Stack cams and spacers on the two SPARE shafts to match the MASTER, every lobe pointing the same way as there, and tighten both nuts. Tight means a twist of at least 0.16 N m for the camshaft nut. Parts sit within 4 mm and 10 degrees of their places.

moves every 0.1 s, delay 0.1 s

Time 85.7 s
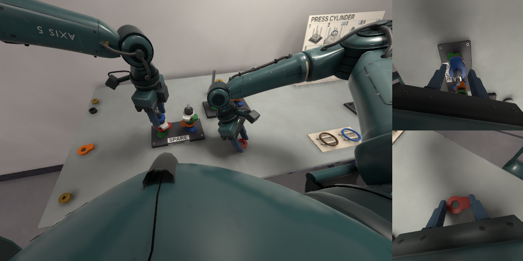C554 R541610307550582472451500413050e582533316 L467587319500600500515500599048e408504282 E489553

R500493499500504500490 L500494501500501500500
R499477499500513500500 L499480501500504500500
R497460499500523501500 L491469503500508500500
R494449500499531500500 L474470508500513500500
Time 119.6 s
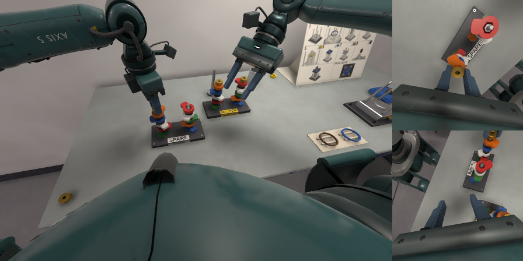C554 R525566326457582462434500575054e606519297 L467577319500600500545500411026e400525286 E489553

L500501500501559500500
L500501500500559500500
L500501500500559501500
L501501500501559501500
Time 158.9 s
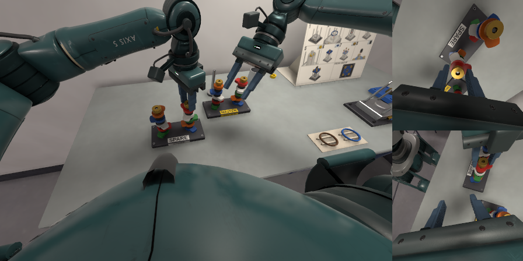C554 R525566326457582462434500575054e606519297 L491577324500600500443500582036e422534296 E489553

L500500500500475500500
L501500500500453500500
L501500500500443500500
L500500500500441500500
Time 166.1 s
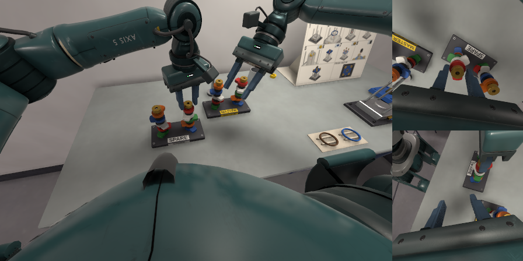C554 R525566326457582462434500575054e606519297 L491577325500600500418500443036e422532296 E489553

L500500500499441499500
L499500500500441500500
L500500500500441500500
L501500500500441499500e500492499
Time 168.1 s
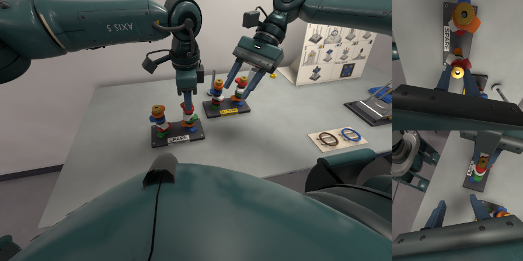C554 R525566326457582462434500575054e606518297 L491577325500600500491500600027e423521294 E489553

hold
hold
L500500500500525500500
L500500500501549500500
L500500500501558500500
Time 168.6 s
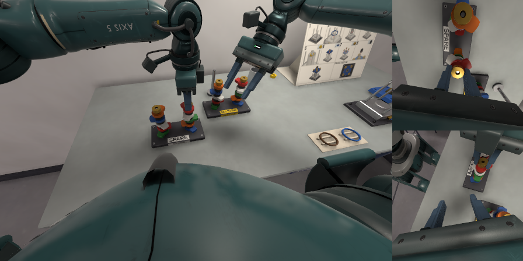C554 R525566326457582462434500575054e606518297 L491577325500600500505500600026e422522294 E489553

L500500500501559500500
L500500500501559500500
L500500500501559500500
L500500500501558500500
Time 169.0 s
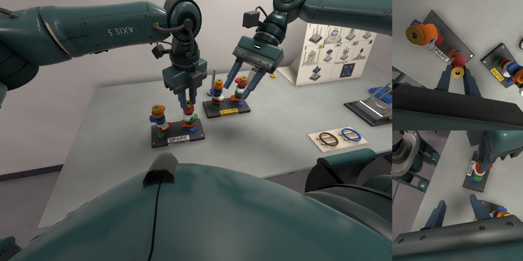C554 R525566326457582462434500575054e606518297 L491577324500600500580500560026e422525295 E489553

L500500500501559500500
L500500500500559501500
L500500500500559501500
L500500500501559500500
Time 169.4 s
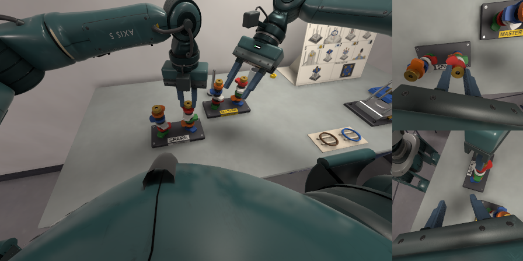C554 R525566326457582462434500575054e606518297 L491577325500600500597500477026e422527296 E489553

L500500500501559500500
L500500500500559500500
L500500500500559501500
L500500500501559501500
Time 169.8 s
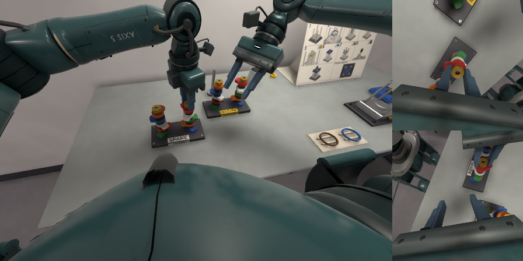C554 R525566326457582462434500575054e606518297 L491577325500600500544500410026e422529296 E489553

L500500500501559500500
L500500499500558500500
L500500499500559501500
L500500499501559501500
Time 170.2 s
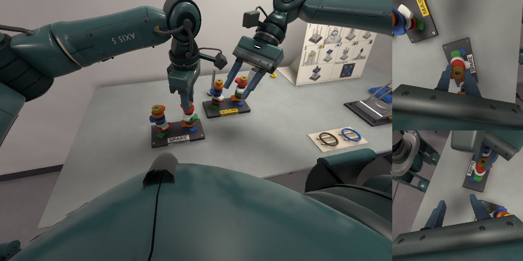C554 R525566326457582462434500575054e606518297 L491577325500600500460500408026e422531296 E489553

L500500499500559500500
L500500499500559500500
L500500499500559500500
L500500499500559501500
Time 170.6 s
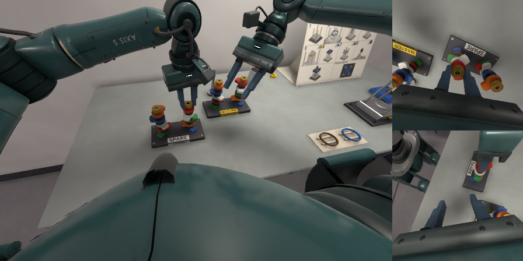C554 R525566326457582462434500575054e606518297 L491577325500600500404500473026e422532296 E489553

L500500499500559501500
L500500499500558500500
L500500499500555500500
L500500499500537501500
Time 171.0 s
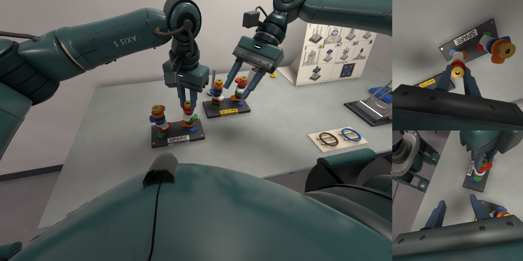C554 R525566326457582462434500575054e606518297 L491577325500600500418500557026e422534296 E489553

L500500499500518501514
L500500499500506500510
hold
hold
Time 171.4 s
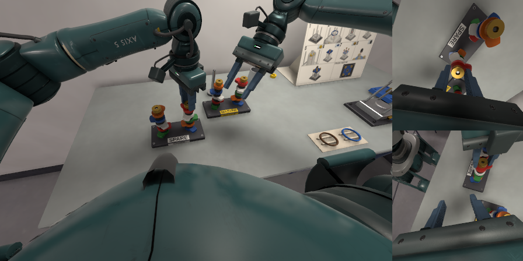C554 R525566326457582462434500575054e606518297 L492577324500600500443500582036e422534296 E489553

L499500501500496500500
L500500500500477500500
L500500500500457500500
L500500500500447500500
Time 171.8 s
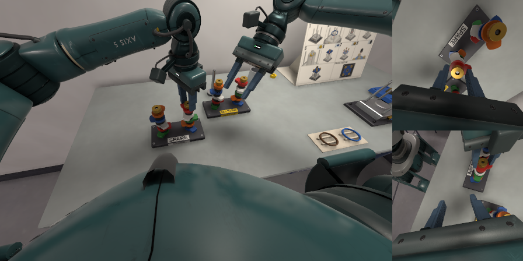C554 R525566326457582462434500575054e606518297 L491577324500600500432500573036e422534296 E489553

L500500500500445500500
L500500500499445499500
L500500500499444499500
L500500500500445500500
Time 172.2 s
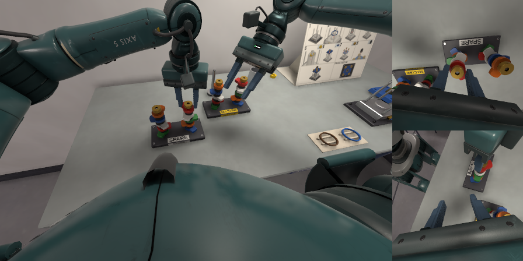C554 R525566326457582462434500575054e606518297 L491577324500600500400500502036e422533296 E489553

L500500500500445500500
L500500500500445500500
L500500500500445500500
L500500500500445499500
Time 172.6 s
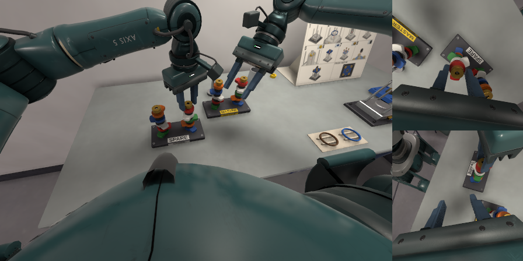C554 R525566326457582462434500575054e606518297 L491577324500600500431500427036e422532296 E489553

L500500500500445499500
L500500500499445499500e499493499
L500500500499444500500
L500500501500445500500
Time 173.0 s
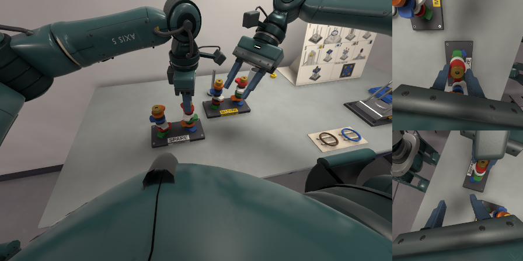C554 R525566326457582462434500575054e606518297 L492577324500600500507500400036e422530296 E489553

L500500500500445500500
L500500500500445500500
L500500500500449499463
L500499500500468499500
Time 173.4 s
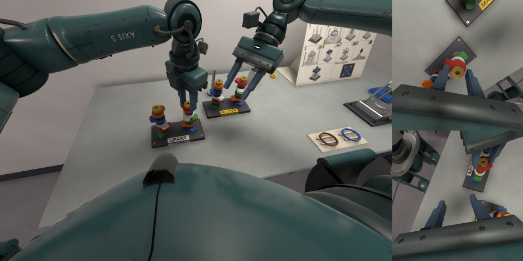C554 R525566326457582462434500575054e606519297 L491578324500600500578500437036e422528296 E489553

L500499500500488500500
L500500500
hold
hold
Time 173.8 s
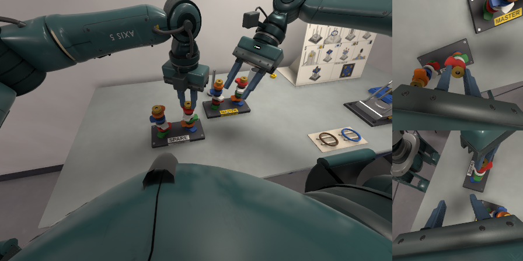C554 R525566326457582462434500575054e606519297 L491577324500600500593500462026e422528296 E489553

L500500500500519500500
L500500500500539500500
L500500500500547501500
L500500500501546501500
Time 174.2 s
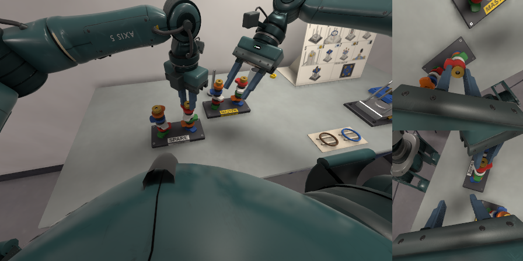C554 R525566326457582462434500575054e606519297 L491577324500600500573500431026e422528296 E489553

L500500500501546500500
L500500500500547500500
L500500500500547500500
L500500500500546500500
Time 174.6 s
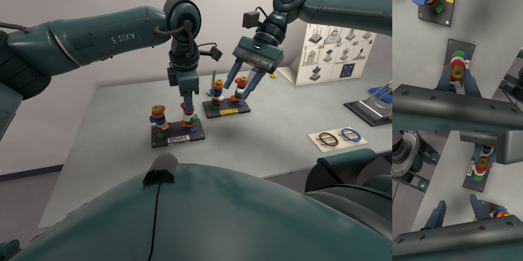C554 R525566326457582462434500575054e606519297 L491577325500600500511500401026e422530296 E489553

L500500499500546500500
L500500499501547501500
L500500499501547501500
L500500499500546500500
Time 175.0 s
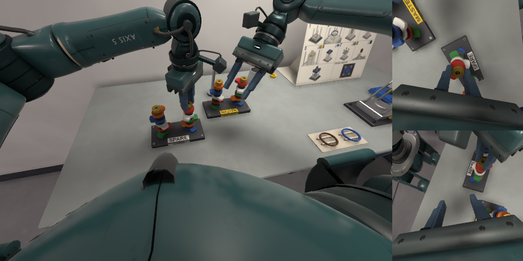C554 R525566326457582462434500575054e606519297 L491577325500600500445500416026e422531296 E489553

L500500499500542500500
L500500499500536500500
L500500499500527500500
L500500500500517500500
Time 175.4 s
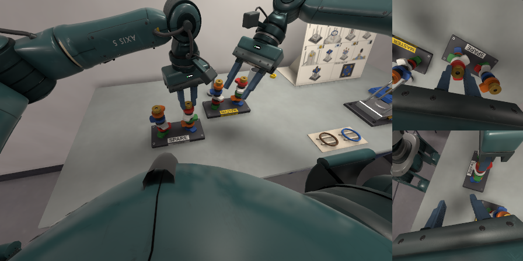C554 R525566326457582462434500575054e606519297 L491577325500600500408500460026e422532296 E489553

L500500500500509500500
hold
hold
L500500500500511500500
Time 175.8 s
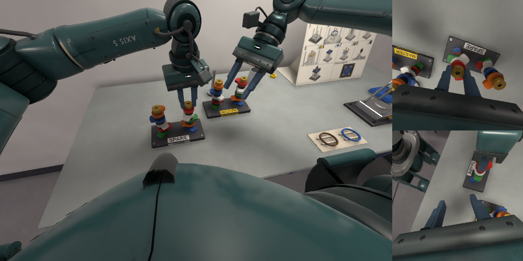C554 R525566326457582462434500575054e606519297 L491577325500600500404500471026e422533296 E489553

L500500500500520500500
L500500500500519500500
L500500500500513500500
L500500499500507500500
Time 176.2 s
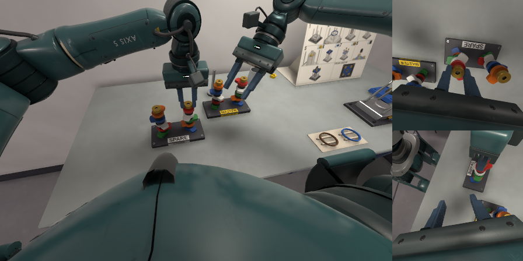C554 R525566326457582462434500575054e606519297 L491577325500600500400500492026e422533296 E489553

hold
hold
L500500500500501500518
hold
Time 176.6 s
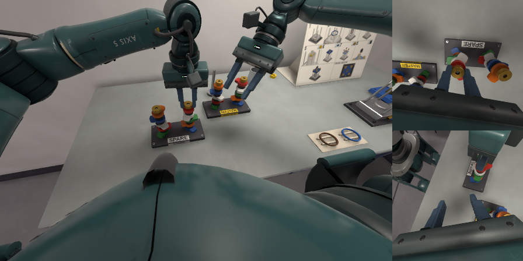C554 R525566326457582462434500575054e606519297 L491577324500600500400500496026e422533296 E489553

hold
hold
hold
hold
L498490499
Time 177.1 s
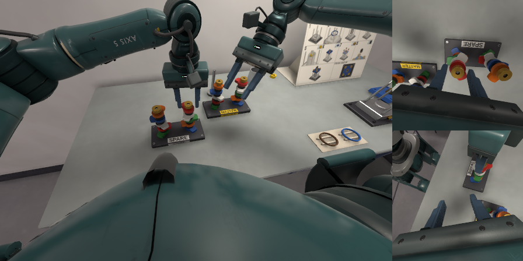C554 R525566326457582462434500575054e606519297 L491577325500600500400500497044e422533296 E489553

L495473497
L483464491501500500526e485474492
L463469481e464474484
L448478473e449485477
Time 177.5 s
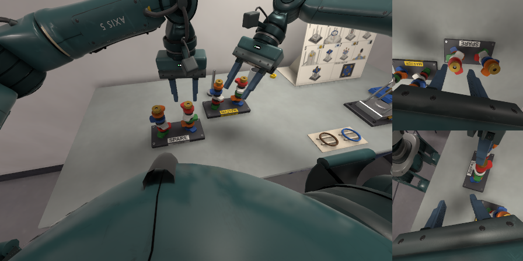C554 R525566326457582462434500575054e606519297 L488568323500600500400500497049e419527295 E489553

L441487470e444490470
L440492469e445490463
L441492468e449494459
L447493471e456501460
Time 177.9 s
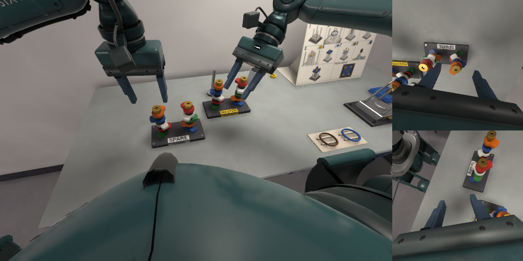C554 R525566326457582462434500575054e606519297 L464561311500600501400500496070e396521282 E489553

L457495477
L471497486
L487499494
hold
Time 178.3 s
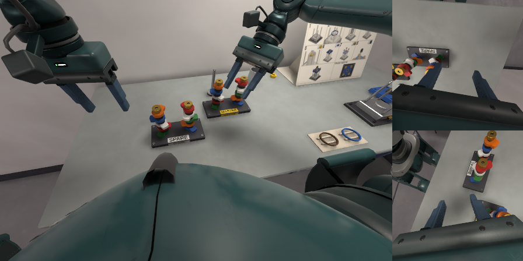C554 R525566326457582462434500575054e606518297 L446558301501600501400501496070e381522267 E489553

L500500500499500501500
L500500500
hold
hold
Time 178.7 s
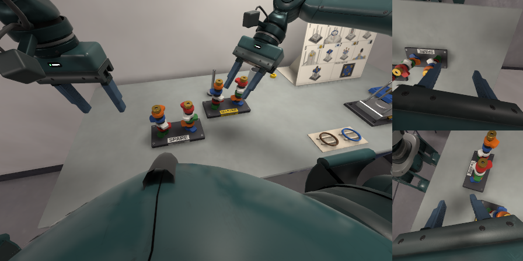C554 R525566326457582462434500575054e606518297 L445558300500600500400500497070e380522267 E489553

hold
hold
hold
hold
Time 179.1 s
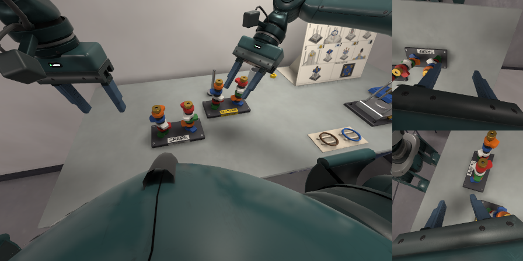C554 R525566326457582462434500575054e606518297 L445558300500600500400500497070e380522267 E489553

hold
hold
hold
hold
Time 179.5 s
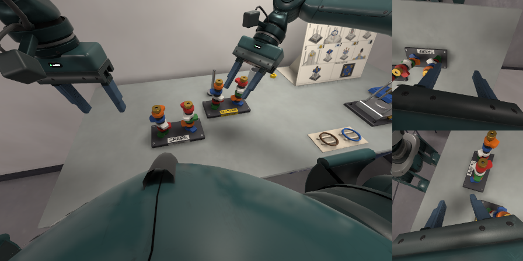C554 R525566326457582462434500575054e606518297 L445558300500600500400500497070e380522267 E489553

done
